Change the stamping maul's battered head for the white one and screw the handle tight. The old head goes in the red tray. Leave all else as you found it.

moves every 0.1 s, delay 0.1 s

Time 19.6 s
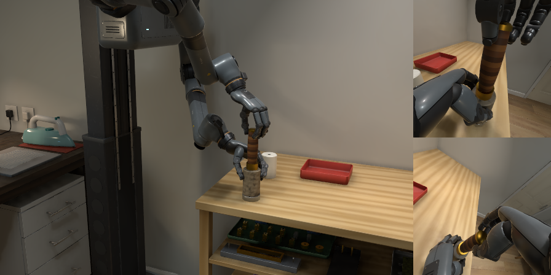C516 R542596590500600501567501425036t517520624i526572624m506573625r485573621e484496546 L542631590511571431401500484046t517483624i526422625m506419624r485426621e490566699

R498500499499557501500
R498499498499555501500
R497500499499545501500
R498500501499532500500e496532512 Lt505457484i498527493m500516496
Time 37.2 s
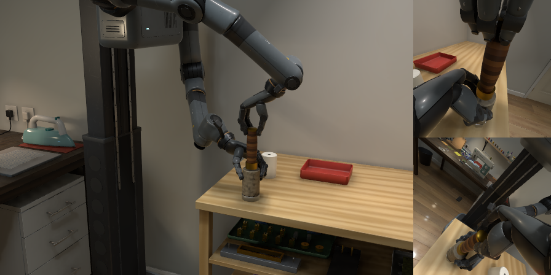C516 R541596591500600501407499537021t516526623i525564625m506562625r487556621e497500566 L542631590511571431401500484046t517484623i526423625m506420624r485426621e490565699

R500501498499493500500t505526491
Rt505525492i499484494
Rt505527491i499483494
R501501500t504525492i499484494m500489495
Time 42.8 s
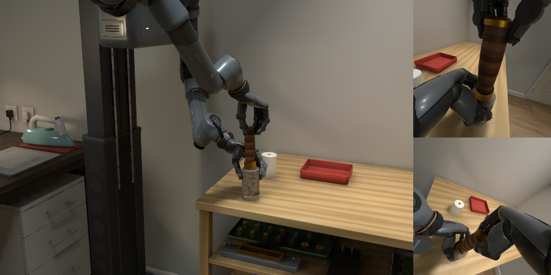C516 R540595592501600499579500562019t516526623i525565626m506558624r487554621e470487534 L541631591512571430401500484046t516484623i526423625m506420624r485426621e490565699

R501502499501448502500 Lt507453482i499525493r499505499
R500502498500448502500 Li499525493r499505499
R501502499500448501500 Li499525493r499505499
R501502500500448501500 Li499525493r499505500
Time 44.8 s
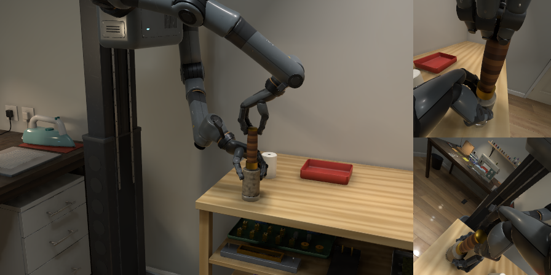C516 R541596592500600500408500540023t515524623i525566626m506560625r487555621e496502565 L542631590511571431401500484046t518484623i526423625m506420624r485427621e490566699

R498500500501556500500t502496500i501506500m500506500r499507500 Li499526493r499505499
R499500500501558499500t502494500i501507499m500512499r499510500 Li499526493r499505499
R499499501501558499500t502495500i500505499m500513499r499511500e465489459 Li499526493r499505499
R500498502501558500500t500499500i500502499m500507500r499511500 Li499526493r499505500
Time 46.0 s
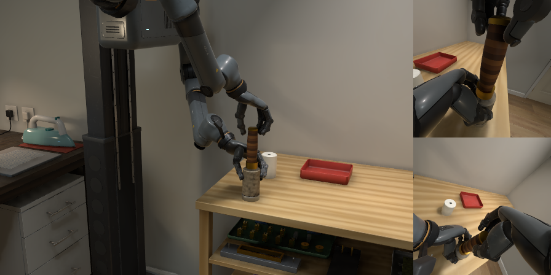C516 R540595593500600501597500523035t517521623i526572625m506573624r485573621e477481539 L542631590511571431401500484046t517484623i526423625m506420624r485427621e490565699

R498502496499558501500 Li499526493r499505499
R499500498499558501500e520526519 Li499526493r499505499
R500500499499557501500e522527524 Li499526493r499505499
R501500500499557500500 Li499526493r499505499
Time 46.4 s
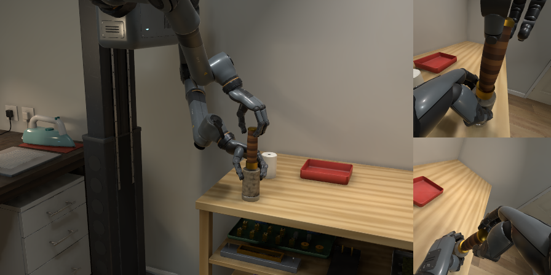C516 R540595591500600501581501441035t517521623i526572625m506573624r485573621e482493543 L542631590511571431401500484046t517484623i526423625m506420624r485426621e490565699

R500500499499558500500e517530526 Li499526493r499505500
R499499498499558501500 Li499526493r499505500
R499499498499555501500e510525523 Li499526493r499505499
R499500499499545501500e505524518 Li499526493r499505499
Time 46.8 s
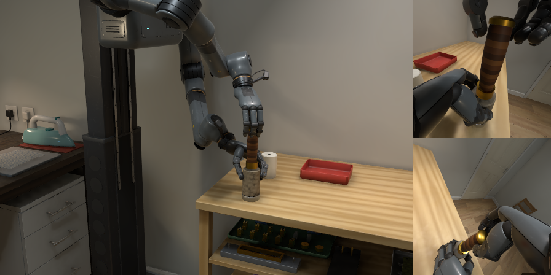C516 R541595591501600501508501400035t517521623i526572625m506573624r485573621e488505553 L542631590511571431401500484046t517484623i526423625m506420624r485426621e490565699

R500499501500533500500e491543512 Li499526493r499505499
R499500500500518501500e487539506 Li499526493r499505499
Li499526493r499505499
R499500498499501500500 Li499526493r499505499
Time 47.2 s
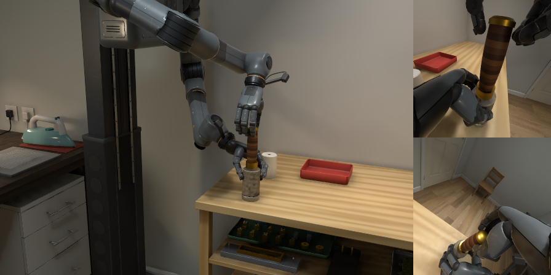C516 R540595591500600501459501409035t517521623i526572625m506573624r485573621e486519558 L542631590511571431401500484046t517484623i526423625m506420624r485426621e490565699

Li499526493r499505500
Rt500502500i500497500m500498500r500498500 Li499526493r499505500
R500500500500499500500t500504500i500495500m500496500r500496500 Li499526493r499505499
R499500500500498500500t500504500m500496500r500496500 Li499526493r499505499
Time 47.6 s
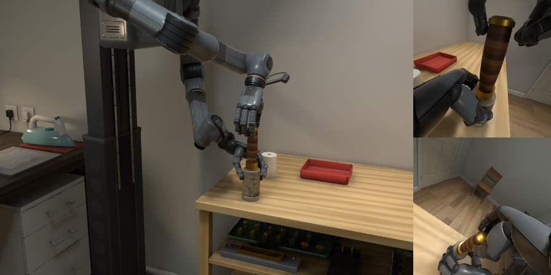C516 R540595590500600500459500409034t517521623i526572625m506572624r485573621e486520558 L542631590511571431401500484046t517484623i526423625m506420624r485427621e490566699

R499500499500498500500t500499500i500495500m500496500r500496500 Li499526493r499505499
R500500499500497500500i500495500m500496500r500496500 Li499526493r499505499
R500500500500496500500i500495500m500496500r500496500 Li499526493r499505499
R500500501500492500500i500495500m500496500r500496500 Li499526493r499505499
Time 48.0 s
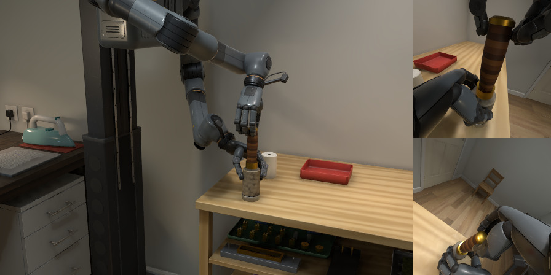C516 R540595590500600500462500408028t517522624i525566625m506567624r486567621e486520558 L542631590511571431401500484046t517484623i526423625m506420624r485426621e490566699

R500500501500483500500i500499500m500496500r500496500 Li499526493r499505500
R500500501500472500500m500496500r500496500 Li499526493r499505500
R499500501500460500500m500496500r500496500 Li499526493r499505500
R499500502500452500500m500496500r500496500e492475477 Li499526493r499505499
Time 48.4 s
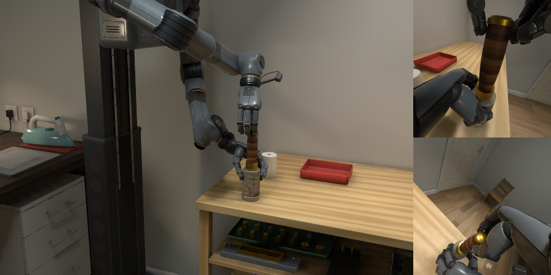C516 R540595591500600500487500401026t517521623i525564625m506562624r486563621e485517554 L542631590511571431401500484046t517484623i526423625m506420624r485427621e490566699

R499501502500449500500m500495500r500496500 Li499526493r499506499
R500501501500448500500t500503500i500497499m500501500r500496500e486471475 Li499526493r499506499
R499500501501448500500t501519496i499488496m500497498 Li499526493r499505499
R499500502501448500500t503536488i498479492m500493496e480471476 Li499526493r499505499
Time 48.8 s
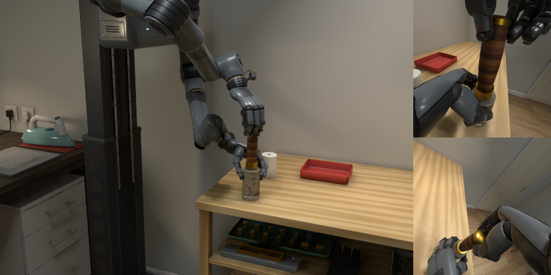C516 R540595591500600499559500419024t517521623i525565625m506558624r486558621e480506544 L542631591511571431401500484046t517484623i526423625m506420624r485427621e490565699

R499500502501448500500t505544480i498472488m500488494 Li499526493r499505499
R499500501501447501500i498471487e479476482 Li499526493r499505499
R499500501501448501500t507542480i497469487m500485493r500498500e485479488 Li499526493r499505499
R499501501501448501500t507541480m500484493 Li499526493r499505499
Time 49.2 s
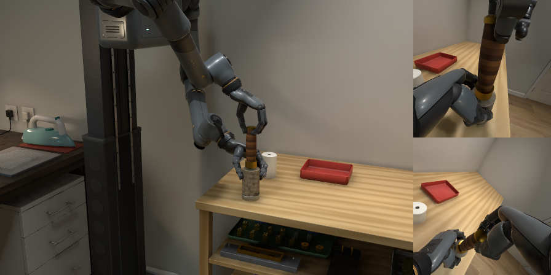C516 R540595592500600499599500487018t515528623i525565625m506560624r487556621e472494535 L542631591511571431401500484046t517484623i526423625m506420624r485426621e490566700

R499501500502448501500i497469486 Li499526493r499505499
R499501499502448501500t508541480 Li499526493r499505499
R499501499501448501500 Li499525493r499505499
R500501499500448502500e523497516 Li499525493r499505499
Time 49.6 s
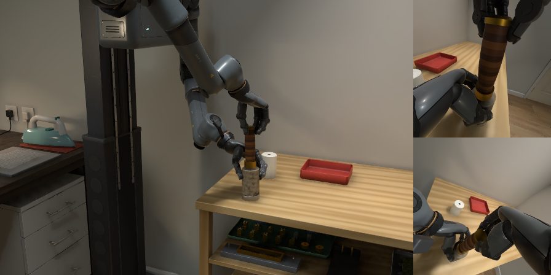C516 R540595592501600499579499562018t515528623i525565625m506560624r487554621e470488534 L541631591512571431401500484046t516484623i526423625m506420624r485426621e490565700

R501501499500448502500 Li499525493r499505499
R501501499500448502500 Li499525493r499505499
R501501500500448502500 Li499525493r499505500
R501501500499448502500 Li499525493r499505500
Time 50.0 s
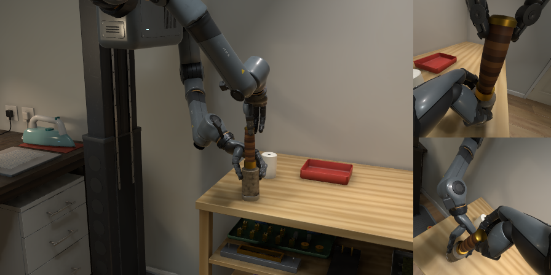C516 R540595591501600500510500600018t515528623i525565625m506559625r487554621e480489541 L541631590512571431401500484046t516484623i526424624m506420624r485426621e490566699

R501501500499448501500 Li499525493r499505500
R502501500499448501500e526518538 Lt507453482i499525493r499505499
R502501500499448501500e521520537 Li499525493r499505499
R501501500499450501500 Li499526493r499505499
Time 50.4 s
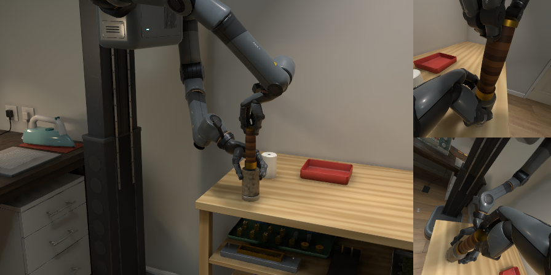C516 R540595592501600501435500576018t515528623i525565625m506559625r487554621e493495557 L542631590511571431401500484046t517484623i526423624m506420624r485426621e490566699

R501501500499459501500e512509529 Li499526493r499505500
R501500500499471500500t510541480i497468486e506508516 Li499526493r499504500
R501499500499485500500 Li499526493r499504500
R501498499 Lt505453482i499526493r499505499
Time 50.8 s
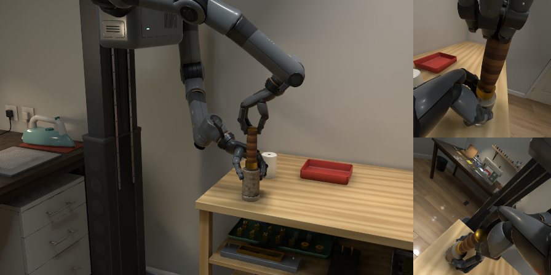C516 R541595592499600501403499524018t515528623i525565625m506559625r487554621e498500568 L542631590511571431401500484046t518484623i526423625m506420624r485427621e490565699

R500497499e498499497 Li499526493r499505499
R500496500 Li499526493r499505499
R500496500500500499500 Li499526493r499504500
Li499526493r499504500
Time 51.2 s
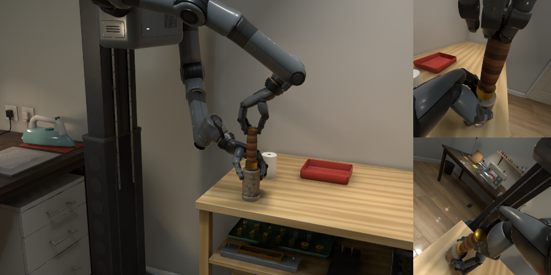C516 R541595592499600500402499520018t517527623i525565626m506558625r487554621e498501568 L542631590511571431401500484046t518484623i526423625m506420624r485427620e490565699

Li499526493r499504500
Li499526493r499505500
Li499526493r499505500
Li499526493r499505500
R500497500500501500500t505532488i498475490m500489495 Li499526493r499505499
R500499500500506500500t502512497i499491497m500496498 Li499526493r499505499
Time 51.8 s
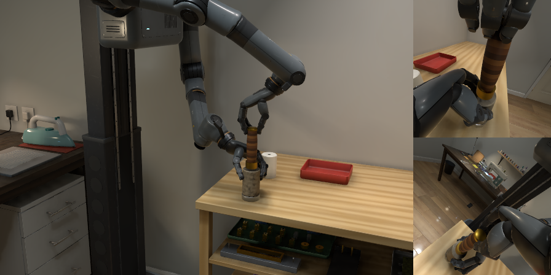C516 R541595592499600501402499520018t518527623i525565626m506558625r487554621e498501568 L542631590511571431401500484046t518484623i526423625m506420624r485427621e490565699

R500501500499513499500t500499500i500501500m500501500r500501500 Lt504453482i499526493r499505499
R499501499499525499500i500501500m500502500r500502500 Li499526493r499505500
R498501498500535500500t501499500i500502500m500502500r500503500 Li499526493r499505500
R497501498500543500500t501499500i500502500m500502500r500503500 Li499526493r499505499
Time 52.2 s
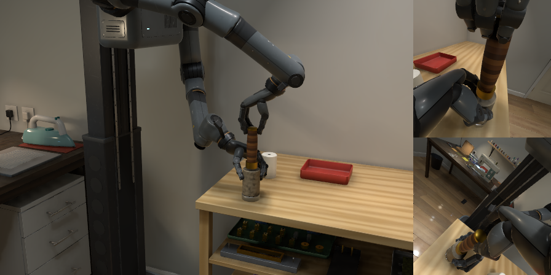C516 R541595592500600500408500540022t516525623i525567626m506560625r487555621e496502565 L542631590511571431401500484046t517484623i526423625m506420624r485426621e490565699

R497501499500548500500t501497499i500505499m500506499r499507500 Li499526493r499506499
R497501499500550500500t501494500i501507499m500513499r499510500 Li499526493r499505499
R497501500501550499500i500505499m500513499r499511500 Li499526493r499505499
R498500502501550499500t500498501i500502500m500508500r499510500e467489465 Li499526493r499505499
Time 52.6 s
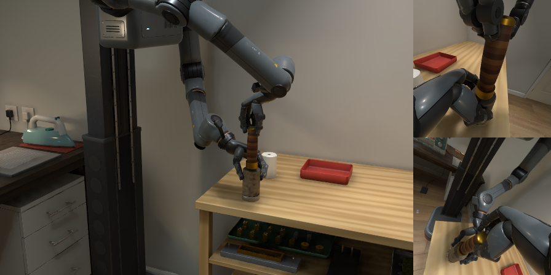C516 R540595591499600499455501589032t517521623i526571625m506567624r486562621e486500549 L542631590511571431401500484046t517484623i526423625m506420624r485426621e490565699

R498500502501550500500t500502500m500501500 Li499526493r499505499
R499500501501550500500i500499500m500498500 Li499526493r499505499
R499500501500548499500 Li499526493r499505499
R499500501500539499500t499501500r500501500 Li499526493r499505499
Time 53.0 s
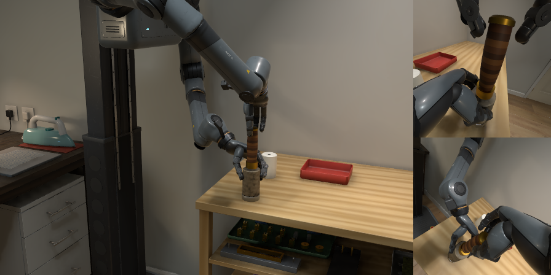C516 R540595591499600500528501596038t517520624i526573625m506574624r485572621e474495536 L542631590511571431401500484046t517484623i526423625m506420624r485426621e490565699

R499500502501528500500m500499500 Li499526493r499505499
R499500501501515500500 Li499526493r499505499
R500500501500505500500 Li499526493r499505499
Li499526493r499505499
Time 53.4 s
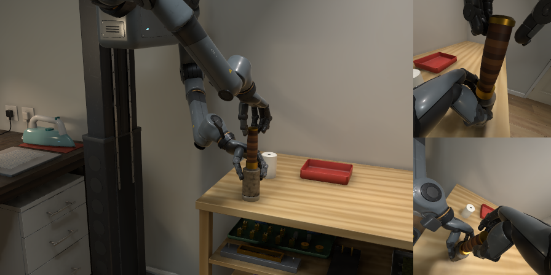C516 R539595592499600500566500575036t517520623i526573625m506573624r485573621e470490534 L542631590511571431401500484046t517484623i526423625m506420624r485426621e490565699

Li499526493r499505499
R499501500 Li499526493r499505500
Li499526493r499505500
R501500499t500505500i499494500m500496500r500496500 Li499526493r499505499
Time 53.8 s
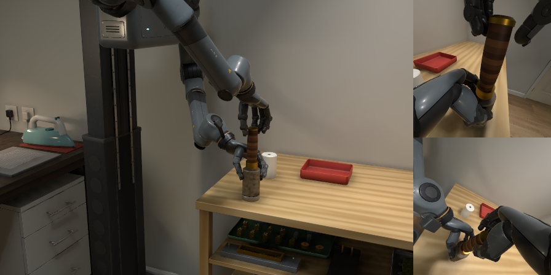C516 R539595592499600500567500574036t517520623i526573625m506573624r485573621e471490534 L542631590511571431401500484046t517484623i526423625m506420624r485426621e490565699

R503500499500499500500 Li499526493r499505499
R503500499500498500500i499494500m500496500r500496500 Li499526493r499505499
R502500499500497500500t500504500i499494500m500495500r500496500 Li499526493r499505499
R501500499500496500500t500504500i499494500m500501500r500496500 Li499526493r499505499
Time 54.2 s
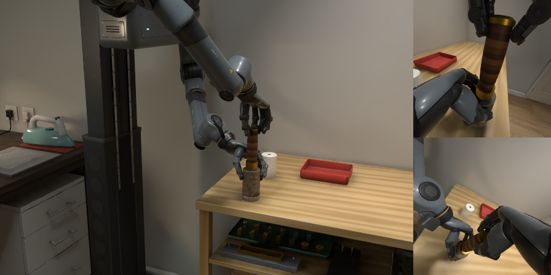C516 R540595591499600500565500576026t517525623i525567625m506569624r485569621e471490534 L542631590511571431401500484046t517484623i526423625m506420624r485426621e490565699

R500500500500495500500t500501500i500499500r500496500 Li499526493r499505499
R500500500500489500500t501516496i499490497m500496499r501494500 Li499526493r499505499
R500500500500478500500t503531488i498481493m500490497 Li499526493r499505499
R501500499500466500500t503528489i499482493 Li499526493r499505499
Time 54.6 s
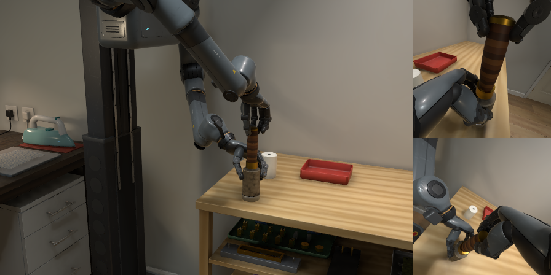C516 R540595591500600500553500585022t517528623i525565625m506568624r486563621e471492534 L542631590511571431401500484046t517484623i526423625m506420624r485426621e490565699

R502500499500456500500t503527489i499482493 Lt505453482i499526493r499505499
R502500500500450500500t504531487i498479492m500490496 Li499526493r499505499
R502500501500448500500t505535485i498477491m500488496 Li499526493r499505500
R502500501500448501500t505538481i498475489m500487495 Li499526493r499505500
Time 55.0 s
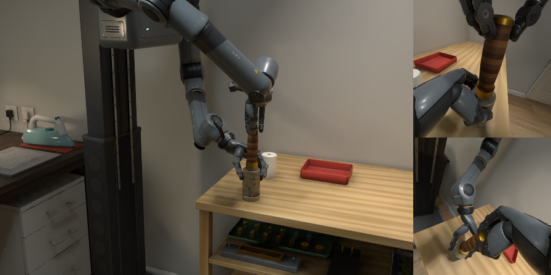C516 R540595591500600500489500599020t517529623i525564625m506568624r486561621e478499540 L542631590511571431401500484046t517484623i526423625m506420624r485426621e490565699

R503500501499448501500t506540479i498474488m500486495 Li499526493r499505499
R503500501499448500500 Li499526493r499505499
R502500501499448500500t506539480 Li499526493r499505499
R502500501499454500500 Li499526493r499505499
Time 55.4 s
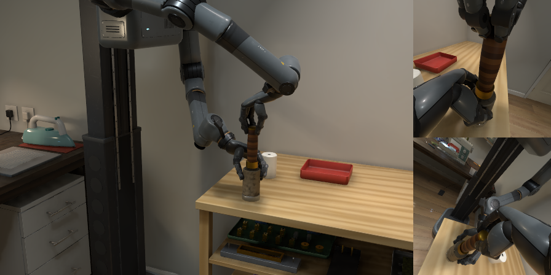C516 R541595591500600501421500562020t516530622i525565625m506568624r486561621e491503556 L542631590511571431401500484046t517484623i526423625m506420624r485426621e490565699

R502500501499465500500e515497528 Li499526493r499505499
R501499500499478500500 Li499526493r499505499
R501498500499490500500 Li499526493r499505499
R501497500 Li499526493r499505499
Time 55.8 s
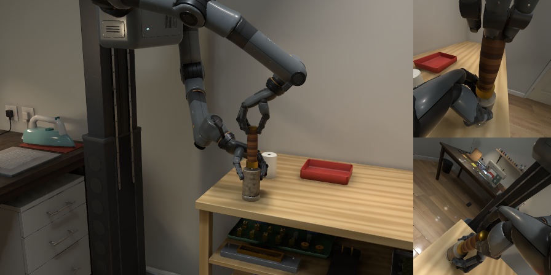C516 R541595591500600500402500521020t514531622i525564625m506569625r486561621e497502568 L542631590511571431401500484046t517484623i526423625m506420624r485426621e490565699

R500496500t509538480m500484493 Li499526493r498505499
Li499526493r498505500
Li499526493r498505500
Li499526493r498505499
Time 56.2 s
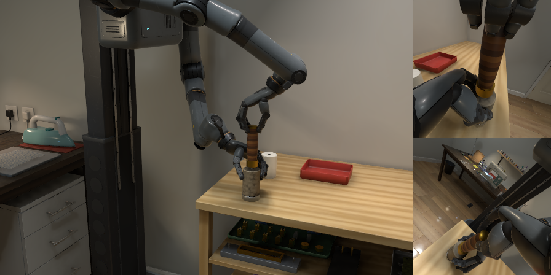C516 R541594591500600500402500520020t514531622i525564625m506569625r486561621e498501568 L542631590511571431401500484046t517484623i526423625m506420624r485426621e490565699

Li499526493r499505499
Rt510538481 Li499526493r499505499
Li499526493r498505499
Li499526493r498505499
R500497500 Li499526493r498505499
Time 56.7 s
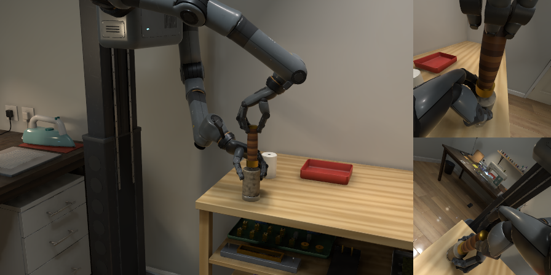C516 R542594591500600500402500520020t516530622i525564625m506569624r486561621e498501568 L542631590511571431401500484046t517484623i526423625m506420624r485426621e490565699

R500493500 Li499526493r498505500
R500490500 Li499526493r498505500
R500487500 Li499526493r498505500
R502484497500503500500 Lt506453482i499526493r498505499
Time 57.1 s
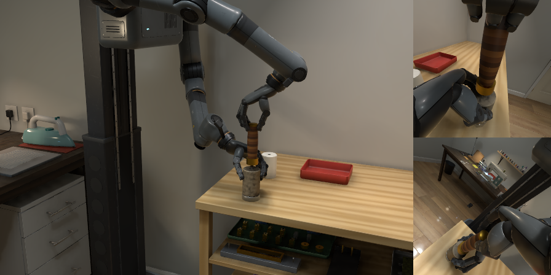C516 R542592591500600500402500520020t516530622i525564625m506569624r486561621e498499567 L542631590511571431401500484046t517484623i526423625m506420624r485426621e490565699

R506481493500509500500 Li499526493r498505499
R512482487501517500500 L500495500i499526493r498505499
R517486481501525500500 L500486500i499526493r498505499
R520489476500530500500 L500474499i499526493r498505499
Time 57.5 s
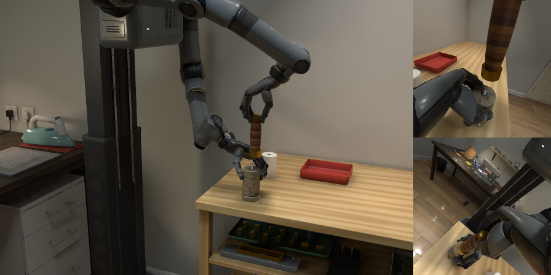C516 R545585588500600500406500534020t516530622i525564625m506569624r486561621e497496564 L542631591511571431401499484046t517484623i526423625m506420624r485427621e490565700

R520489476500531500500 L499465499i499526493r498505499
R520488477500531500500 L499461499i499526493r498505499e498499510
R520488478500530499500 L500461500i499526493r498505499
R517491481500526499500 L500462499i499526493r498505499
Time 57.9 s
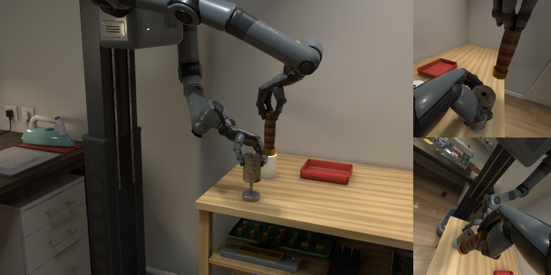C516 R554580578499600500431499573020t516530622i525564625m506569624r486561621e494501561 L542617590511571431401500484046t517484623i526423625m506420624r485426621e488565704

R513493486500519500500 L500462499i499526493r498505499
R508496491500511500500 L505467502i499526493r498505499e502498505
R504497497500505499500 L513475509500498500500i499526493r498505499e505498506
L525485518500494500500i499526493r498505500e506498508
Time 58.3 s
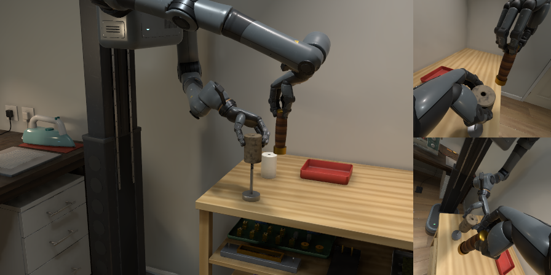C516 R560577571499600501456499590020t516530622i525564625m506569624r486561621e493504560 L543602591511571431401500484046t517484623i526423625m506420624r485427621e487565706

R500499501 L537494526500492500500i499526493r498505500e507498510
L545500531499491499500i499526493r498505499e509497510
L547502533500490499500i499526494r498506499e509496510
L547501534500490500500i499526494r498506499e510496507
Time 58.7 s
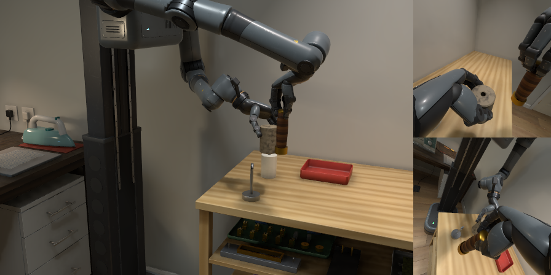C516 R560577571500600501457499591020t516530622i525564625m506569624r486561621e493504560 L558598601518571432404499473046t517484623i526423625m506420624r485427621e491564710

L546501533500490500500i499526494r498505499e511497506
L546502533500489499500i499526493r498505499e512497504
L546501533500489499500i499526493r498505499e513497502
L547501533501490500500i499526493r498505499e514497501
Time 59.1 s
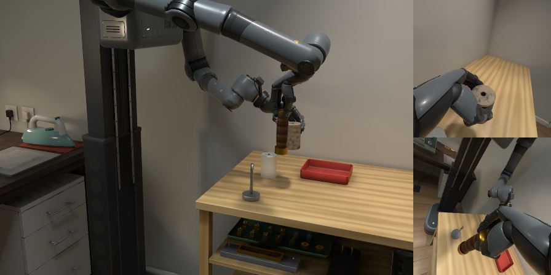C516 R560578571500600501457499590020t516530622i525564625m506569624r486561621e493504560 L580599616529571435409499459046t517484623i526423625m506420624r485427621e495562713

L547501533501490500500i499526493r498505499e516497499
L546502533500490500500i499526493r498505499e516496498
L546502532500490499500i499526493r498505499e517496496
L543508530501490499500i499526493r498505499e517497493
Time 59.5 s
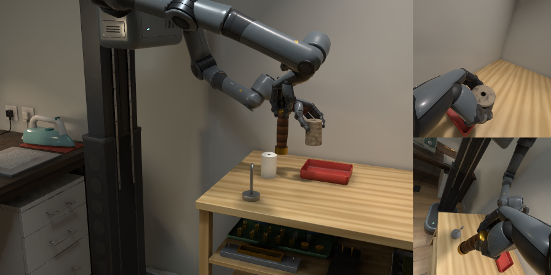C516 R560577571500600501457499590020t516530622i525564625m506569624r486561621e493504560 L601600631538571441416499445046t517484623i526423625m506420624r485427621e502560713

L536517526500492500500i499526493r498505499e515498490
L525527519500494500500i499526493r498505499e511499488
L511535510i499526493r498505499e506501486
L501535503i499526493r498505499e502503487
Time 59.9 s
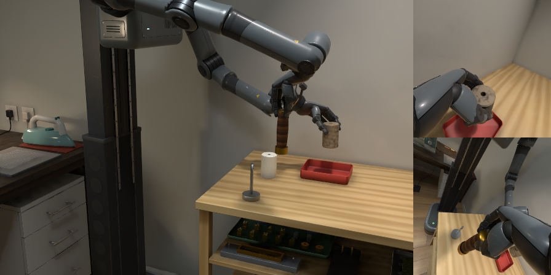C516 R560577571500600500457499590020t516530622i525564625m506569624r486561621e493504560 L618608642545571446423499436046t517484623i526423625m506420624r485427621e509559709

L498526500i499526493r498505499e501502489
L497515499i499526493r498505499e501501493
L498506500i499526493m499516496r498505499e501501497
Li499526493m499516496r498505499e500501499
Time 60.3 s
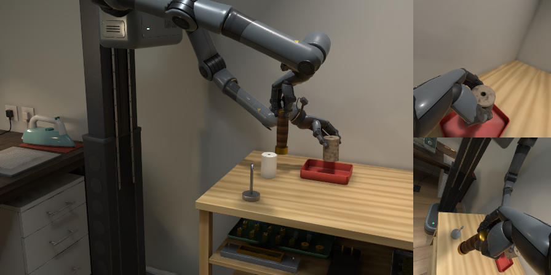C516 R560577571500600501457499590020t516530622i525564625m506569624r486561621e493504560 L618620643545571446424500435046t517484623i526423625m506420624r485427621e510560705

Li499526493m499516496r498505499
L499499500i499526493m499516496r498505499
Li499526493m499516496r498505499
Li499526493m499516496r498505499
Li499526493m499516496r498505499
Li499526493m499516496r498505499
R498498501 Li499526493m499516496r498505499
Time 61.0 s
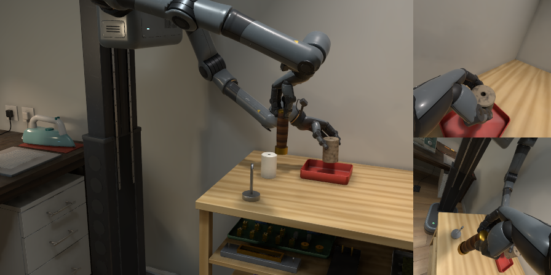C516 R560578571500600501457499590020t516530622i525564625m506569624r486561621e493504560 L618620643545571446424500435046t517484623i526423625m506420624r485427621e510560704

L499498500i499526493m499516496r498505499
Li499526493m499516496r498505499
Li499526493m499516496r498505499
Li499526493m499516496r498505499
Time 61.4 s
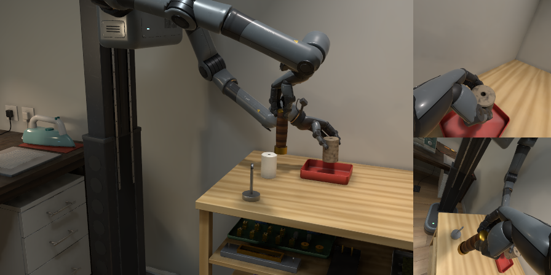C516 R560577571500600501457499590020t516530622i525564625m506569624r486561621e493503559 L618620643545571446424500435046t517484623i526423625m506420624r485427621e510560705

L499501500i499526493m499516496r498505499
L499508500i499526493m499516496r498505499
L499515500i499526493m499516496r498505499
L499522501i499526493m499516496r498505499
L499525501i499526493m499516496r498505499
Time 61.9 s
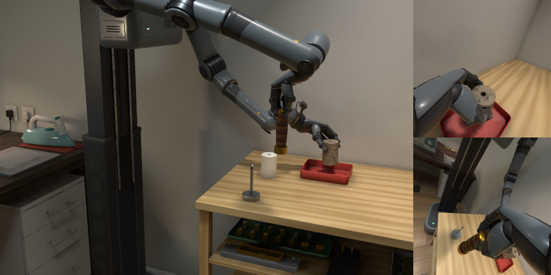C516 R560577571500600501457499590020t516530622i525564625m506569624r486561621e493503559 L618624642545571446424500435046t517484623i526423625m506420624r485427621e510560703

Rt509538481i498473488m500484493 L499521501i499526493m499516496r498505499
L499515501i499526493m499516496r498505499
L499510501i499526493m499516496r498505499
L499507501i499526493m499516496r498505499
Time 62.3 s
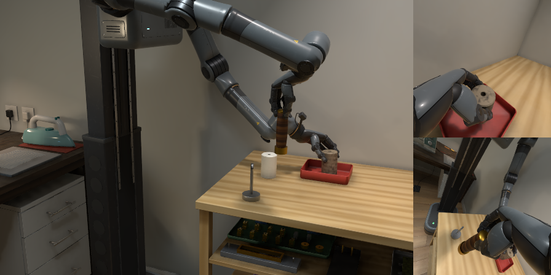C516 R560577571500600501457499590020t518530623i525564625m506568624r486561621e493503559 L618633643545571446424500435046t517484623i526423625m506420624r485427621e512560698

L498505501t506453483i499526493m499516496r498505499
R500499500 Li499526493m499516496r498505499
Li499526493m499516496r498505499
Lt504454483i499527493m499516496r498505500
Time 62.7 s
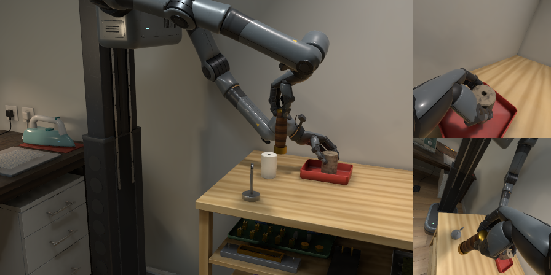C516 R559577571500600501457499590020t519530623i525564625m506567624r486561621e493503559 L618634642546571446424500435046t518484623i526422625m506420624r485427621e513560697

L499504501t503464490i499520496m499512497r499503500
Lt501487498i500507499m500504499r499501500
L498503502t500501500i500499500m500499500r500499500
L498503502t500501500i500499500m500499500
